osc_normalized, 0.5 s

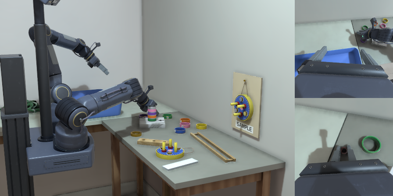R 625 281 17, 65 30 -70, 41 -91 0, 21. L 381 472 257, 70 -12 -71, -17 -98 0, 110. Base. Camera -172 -1765 579, 34 92 -21, 94 -35 -1

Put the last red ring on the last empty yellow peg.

[0.000, -0.043, 0.415, 0.000, 0.000, 0.000, 0.66, 0.000, 0.000, 0.000, 0.000, 0.000, 0.000, -1.00, 0.000, 0.000, 0.000]
